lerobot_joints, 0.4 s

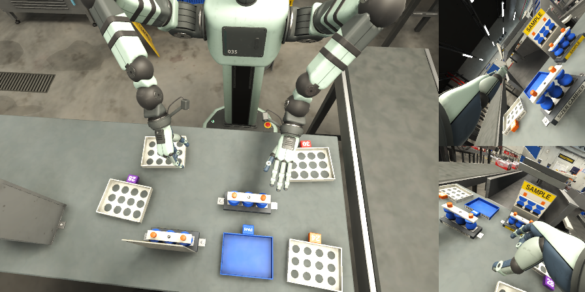R joints 148 37 29 115 23 -3 -3, 528 -154 1055, 0 44 -90, 100 -8 -4, 40, tips 13 3 104, 13 75 105, 5 37 62, -9 34 55. L joints 143 21 26 126 19 43 -15, 549 129 1033, 46 -8 -88, -87 15 -47, 25, tips 46 -87 62, 22 -120 82, 3 -129 85, -15 -121 82. Torso joints 730. Base. Camera 829 18 1771, -43 -8 -90, -10 99 -4
{"right_j1.pos": 148.2, "right_j2.pos": 37.1, "right_j3.pos": 28.7, "right_j4.pos": 115.2, "right_j5.pos": 22.6, "right_j6.pos": -2.6, "right_j7.pos": -2.7, "right_grip.pos": 50, "right_thumb_x.pos": 12.8, "right_thumb_y.pos": 3.3, "right_thumb_z.pos": 104.3, "right_index_x.pos": 12.9, "right_index_y.pos": 75.1, "right_index_z.pos": 105.2, "right_middle_x.pos": 5.5, "right_middle_y.pos": 36.5, "right_middle_z.pos": 62.0, "right_ring_x.pos": -8.6, "right_ring_y.pos": 33.5, "right_ring_z.pos": 55.3, "left_j1.pos": 143.0, "left_j2.pos": 20.9, "left_j3.pos": 26.4, "left_j4.pos": 126.4, "left_j5.pos": 19.1, "left_j6.pos": 43.0, "left_j7.pos": -15.4, "left_grip.pos": 31, "left_thumb_x.pos": 46.5, "left_thumb_y.pos": -87.3, "left_thumb_z.pos": 62.1, "left_index_x.pos": 22.3, "left_index_y.pos": -120.3, "left_index_z.pos": 81.5, "left_middle_x.pos": 3.3, "left_middle_y.pos": -128.9, "left_middle_z.pos": 85.3, "left_ring_x.pos": -15.1, "left_ring_y.pos": -121.4, "left_ring_z.pos": 82.1, "t1.pos": 730.1, "forward.pos": 0.0, "left.pos": 0.0, "turn_left.pos": 0.0}

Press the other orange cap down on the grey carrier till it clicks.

{"right_j1.pos": 148.2, "right_j2.pos": 37.1, "right_j3.pos": 28.7, "right_j4.pos": 115.3, "right_j5.pos": 22.6, "right_j6.pos": -2.6, "right_j7.pos": -2.6, "right_grip.pos": 50, "right_thumb_x.pos": 12.8, "right_thumb_y.pos": 3.5, "right_thumb_z.pos": 104.3, "right_index_x.pos": 13.0, "right_index_y.pos": 75.3, "right_index_z.pos": 105.2, "right_middle_x.pos": 5.5, "right_middle_y.pos": 36.5, "right_middle_z.pos": 62.1, "right_ring_x.pos": -8.6, "right_ring_y.pos": 33.6, "right_ring_z.pos": 55.4, "left_j1.pos": 143.2, "left_j2.pos": 21.4, "left_j3.pos": 26.0, "left_j4.pos": 126.7, "left_j5.pos": 18.7, "left_j6.pos": 42.9, "left_j7.pos": -15.9, "left_grip.pos": 31, "left_thumb_x.pos": 46.5, "left_thumb_y.pos": -87.3, "left_thumb_z.pos": 62.0, "left_index_x.pos": 22.4, "left_index_y.pos": -120.4, "left_index_z.pos": 81.4, "left_middle_x.pos": 3.5, "left_middle_y.pos": -128.6, "left_middle_z.pos": 85.9, "left_ring_x.pos": -15.2, "left_ring_y.pos": -121.0, "left_ring_z.pos": 82.2, "t1.pos": 730.1, "forward.pos": 0.0, "left.pos": 0.0, "turn_left.pos": 0.0}
